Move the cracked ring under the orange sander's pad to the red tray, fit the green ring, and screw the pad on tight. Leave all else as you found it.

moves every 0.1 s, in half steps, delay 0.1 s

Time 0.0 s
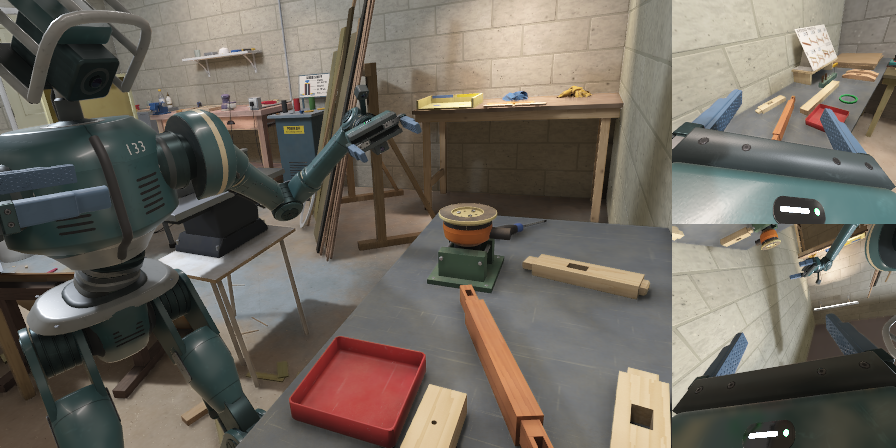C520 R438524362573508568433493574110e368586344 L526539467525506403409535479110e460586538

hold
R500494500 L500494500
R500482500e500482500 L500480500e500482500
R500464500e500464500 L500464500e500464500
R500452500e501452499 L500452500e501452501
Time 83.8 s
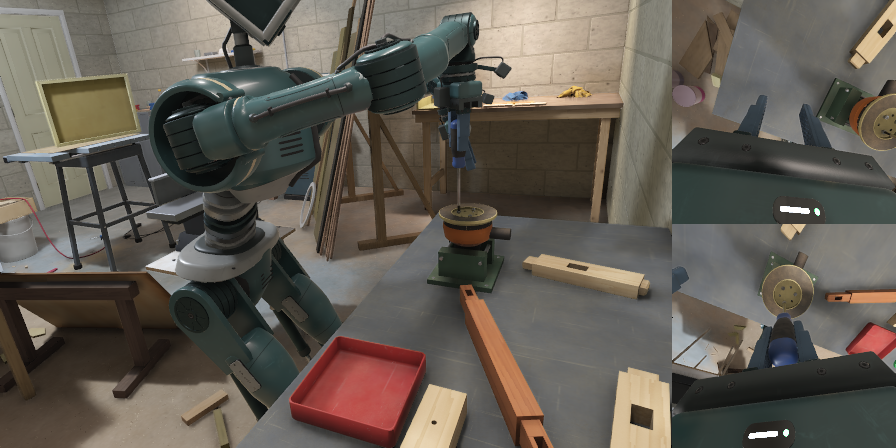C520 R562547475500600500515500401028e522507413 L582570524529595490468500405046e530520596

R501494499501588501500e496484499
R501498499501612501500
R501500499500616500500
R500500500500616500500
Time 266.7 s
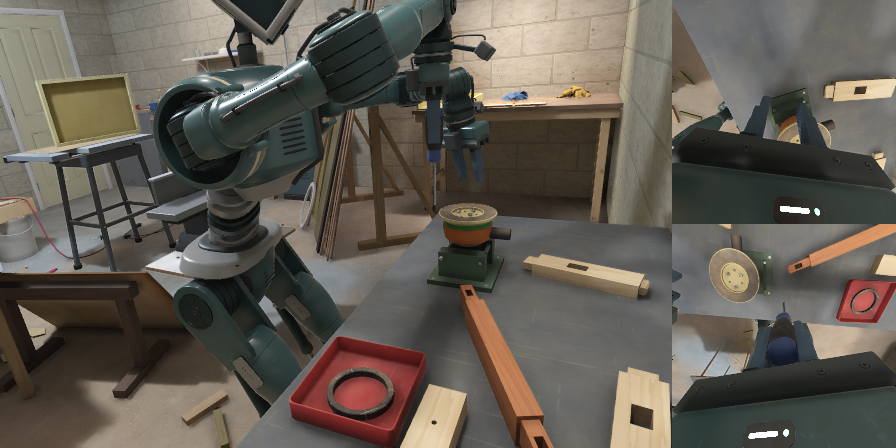C520 R546537451498600500486500401027e510498388 L575572501520598502550492414037e551523574

R574506565501466499500e544504586 L511498537506538494500
R569516558500468500500 L513498538506540494500
R559524548500472497500 L511498540504540496500
R537528531500480497500 L511496537506540494500
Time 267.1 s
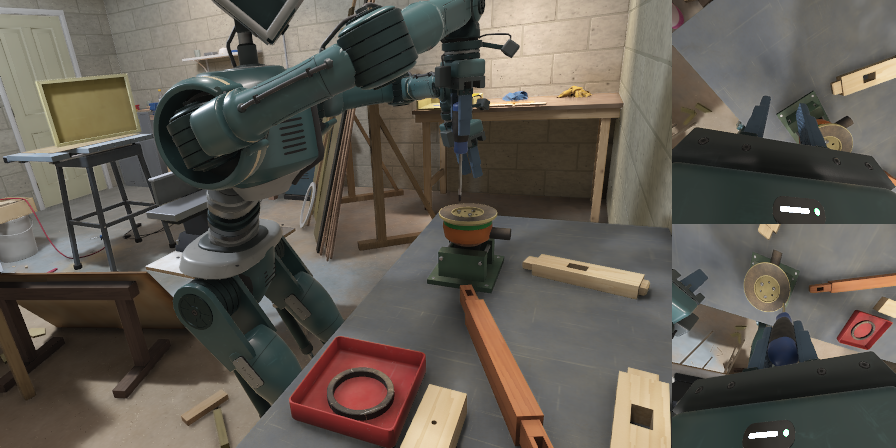C520 R561538464499600500509500400027e518498405 L578571509524597499524493403037e546523582

R516528513501484499500 L510496535506538494500
R504520501500460500500 L510498535506538494500
R500510500500436500500 L511498537504538496500
R499502501500448500500 L511498537504538496500
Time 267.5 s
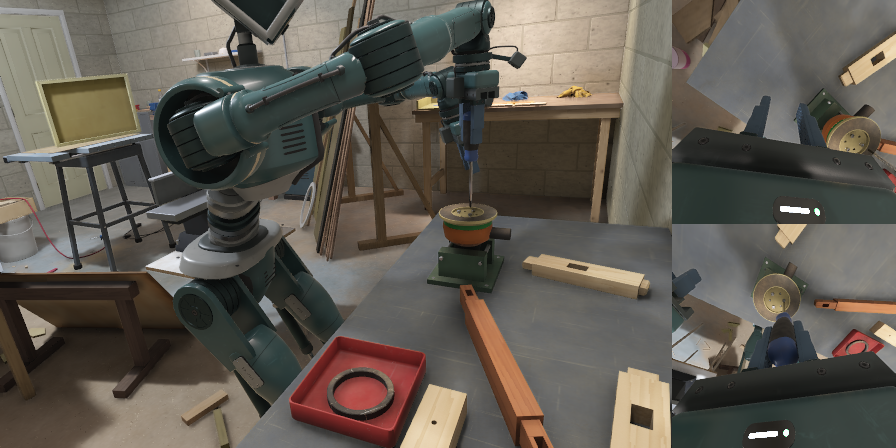C520 R566544468500600500535500406027e521502410 L580570517528596495492497400037e539523592

L510498533504534496500
L507500524504526496500
L504500516503518497500
L501500507501510499500
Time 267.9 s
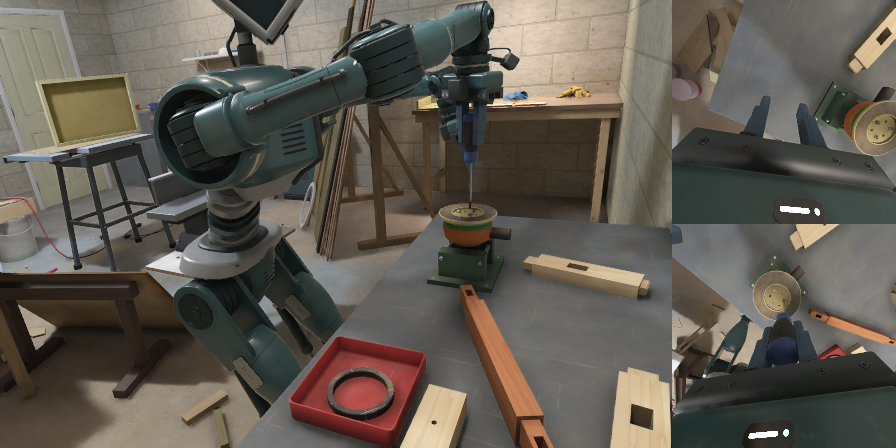C520 R566544468500600500550500413027e521502410 L582570523529595491472499404037e534523596

hold
hold
L500500500
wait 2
R503508500
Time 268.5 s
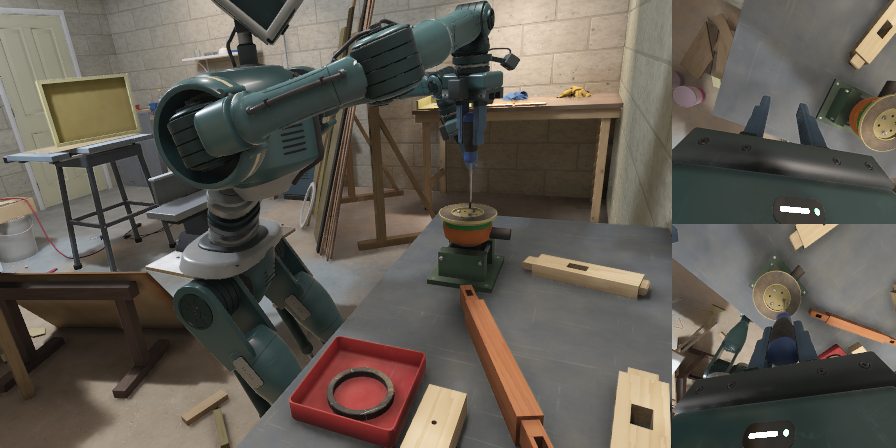C520 R566544468500600500549500413027e521502410 L582570524529595490468500405037e533523597

R503516500500498500500
R500520500
R500518500500506500500
R500512500500546500500
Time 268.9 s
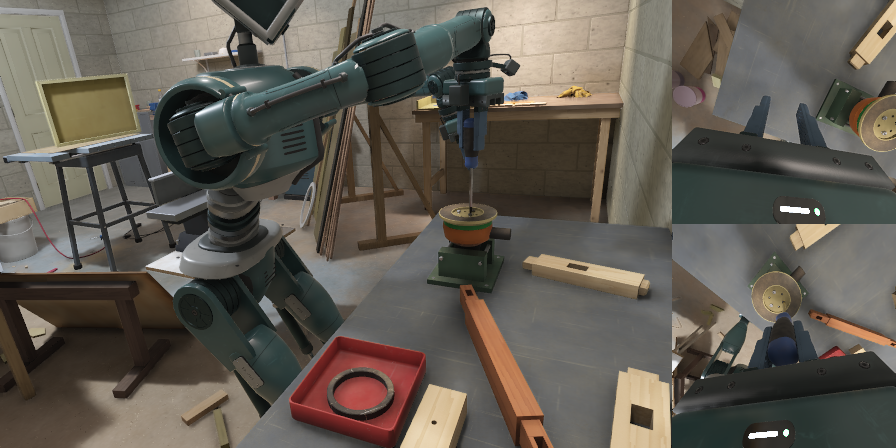C520 R566547468499600500549500413027e521504410 L582570524529595490468500405037e533523597

R500508500500590500500
R500508500500612500500
R501508499500618500500
R501508499500618500500
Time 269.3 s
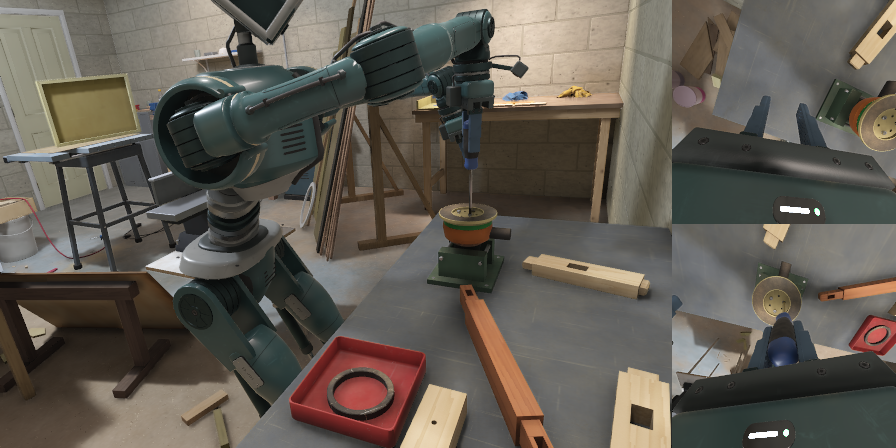C520 R566547468500600500491500400027e521503410 L582570524529595490468500405037e533523597

R503508500500620500500e496484501
R503508500500618500500
R500508500500618500500
R500508500499618499500
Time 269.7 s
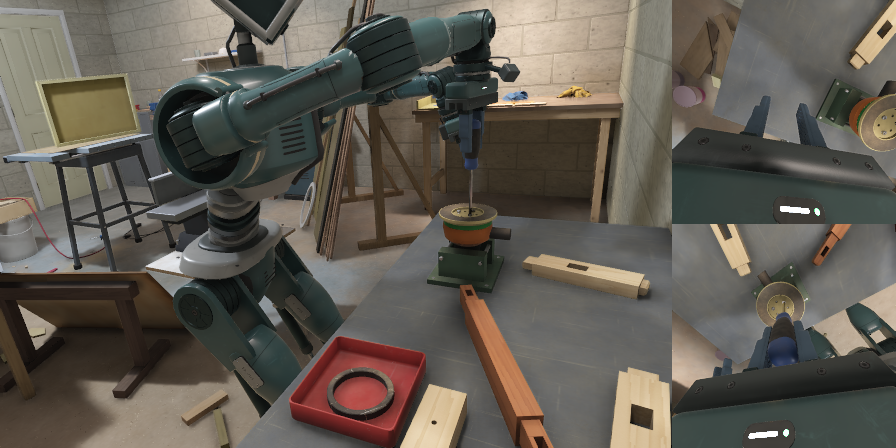C520 R566547468499600500420500440027e520500410 L582570524529595490468500405037e533523597

R501508499500618500500
R503508500500618500500
R503508500500620500500
R501508501497618500500
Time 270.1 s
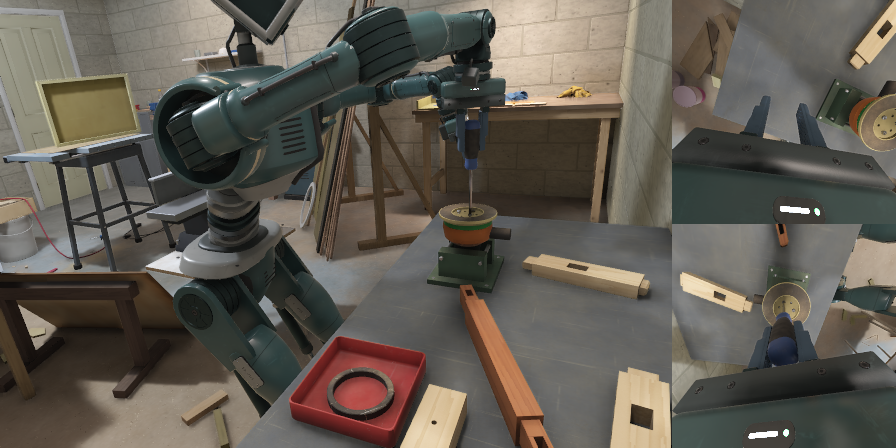C520 R566547468499600500402499520027e519497410 L582570524529595490468500405037e533523597

R500508500499618499500e493478504
R500508500499618499500e492476506
R501506499500618500500e492478506
R501506499499618501500
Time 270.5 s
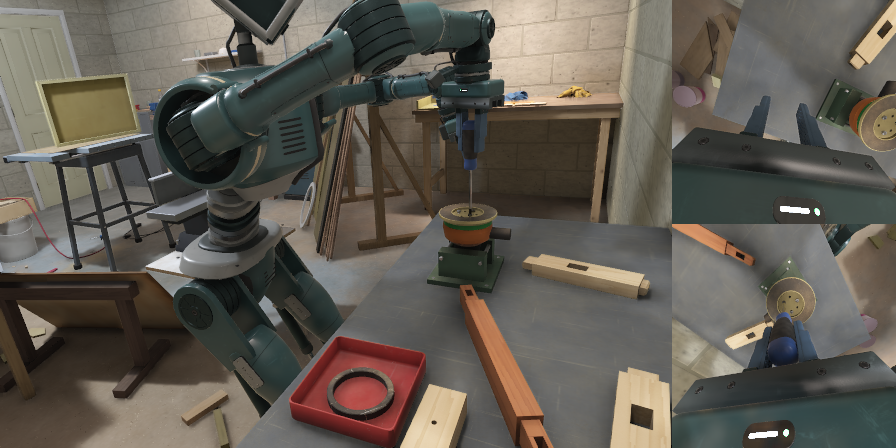C520 R566547468500600500459499591027e518492412 L582570524529595490468500405037e533523597

R500506500497618500500
R500506500497618500500
R500506500499618499500
R500506500500618500500
